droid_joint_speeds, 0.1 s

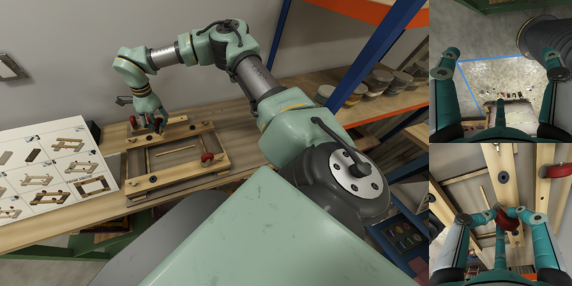R joints 99 30 -108 83 -108 92 -88, 569 -180 149, 0 -1 -100, 37 -93 1, 22, tips 0 -16 145, 19 11 146, -18 10 146. L joints -11 121 11 122 -90 88 -81, 347 396 281, 0 0 -100, 0 -100 0, 142, tips 0 82 147, 71 -41 147, -71 -41 147. Torso joints 436. Base. Head -42 52. Camera 81 -50 604, 45 -42 -79, -68 -74 0

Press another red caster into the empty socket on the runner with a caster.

[-0.08, -0.06, 0.21, 0.88, -0.27, 0.07, 2.02, 0.94, 0.000, 0.000, 0.000, 0.000, 0.000, 0.000, 0.000, 0.000, 0.000, 0.00, 0.00, 0.00, 0.00, 0.00, 0.00, 0.00, 0.00, 0.000, 0.000, 0.000, 0.000, 0.000, 0.000, 0.000, 0.000, 0.000, 0.000, 0.000, 0.000, 0.00, 0.00, 0.00]
